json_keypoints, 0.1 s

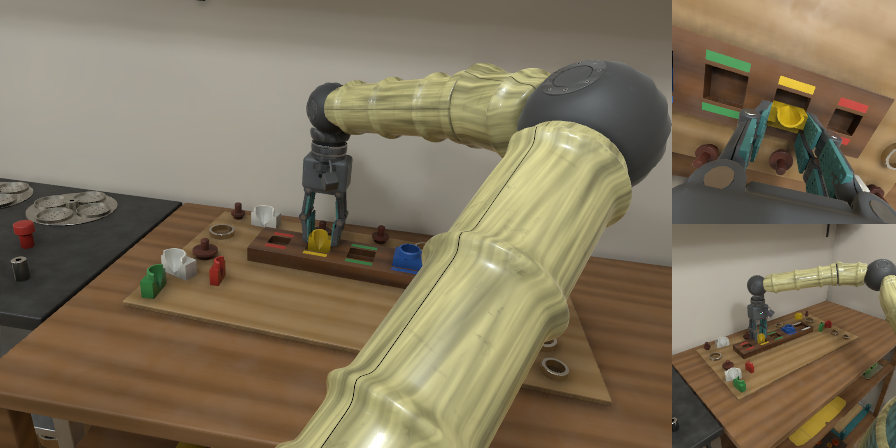R 831 -171 62, 0 1 -100, 4 100 1, 42. Base. Camera 15 -314 461, 90 13 -42, 18 -98 7
{"arm": {"points": [831.6, -172.1, 182.4, 829.9, -202.4, 62.2, 832.3, -140.5, 62.6]}, "base": [0.0, 0.0, 0.000]}

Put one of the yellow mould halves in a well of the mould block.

{"arm": {"points": [831.7, -172.6, 179.2, 830.3, -199.9, 59.0, 832.5, -143.7, 59.4]}}
